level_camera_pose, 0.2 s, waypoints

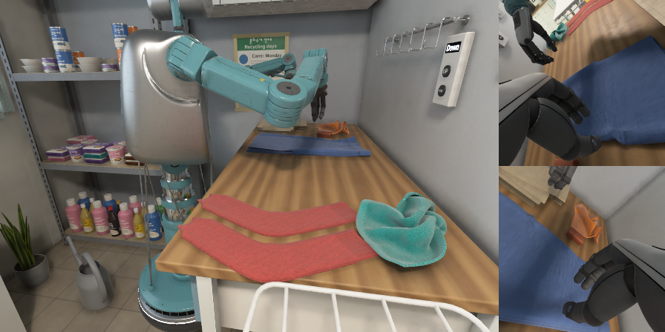R 250 171 967, 2 100 1, 50 -2 87, 30, tips 15 24 124, 21 69 125, 4 70 125. L 197 171 1245, 0 100 2, -16 -2 99, 30, tips 15 -24 124, 21 -70 125, 4 -69 126. Base. Camera 1163, -1 36 93, 100 2 0
R563543492502600501550498587030t500500500i500500500m500500500 L549543561500600502484498599030t500500500i500500500m500500500 B500500500

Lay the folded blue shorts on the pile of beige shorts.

R561543488500600500551500586030 L549543561500600500484500599030
